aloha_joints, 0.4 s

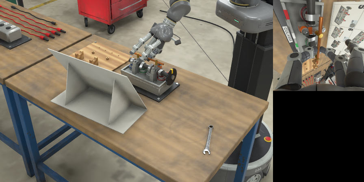R joints 8 31 3 138 6 -28 -19, 562 -40 957, 57 -3 -82, 77 37 52, 3, tips 0 -14 175, 30 94 176, 0 12 177, -30 95 176. Torso joints 869. Base. Camera 1258 1239 1803, -36 -73 -58, -89 45 -1
[0.139, 0.550, 0.047, 2.412, 0.108, -0.493, -0.329, 0.02, 0.000, -0.014, 0.175, 0.030, 0.094, 0.176, 0.000, 0.012, 0.177, -0.030, 0.095, 0.176, 0.869, 0.000, 0.000, 0.000]

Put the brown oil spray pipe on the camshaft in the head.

[0.139, 0.552, 0.047, 2.411, 0.108, -0.495, -0.329, 0.08, 0.000, -0.020, 0.175, 0.030, 0.094, 0.176, 0.000, 0.016, 0.177, -0.030, 0.095, 0.177, 0.869, 0.000, 0.000, 0.000]
